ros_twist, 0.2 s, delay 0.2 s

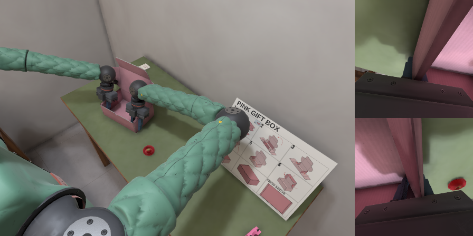R 621 157 25, -35 -1 -94, 1 -100 1, 32. L 639 372 21, -32 2 -95, -7 -100 0, 9. Base. Camera 91 -420 959, 55 34 -76, 51 -86 -2

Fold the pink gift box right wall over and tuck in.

right_twist: {linear: {x: 0.001, y: 0.001, z: -0.017}, angular: {x: 0.00, y: 0.00, z: 0.00}}
right_gripper: {position: 0.066}
left_twist: {linear: {x: 0.000, y: 0.000, z: 0.000}, angular: {x: 0.00, y: 0.00, z: 0.00}}
left_gripper: {position: 0.004}
cmd_vel: {linear: {x: 0.000, y: 0.000}, angular: {z: 0.00}}
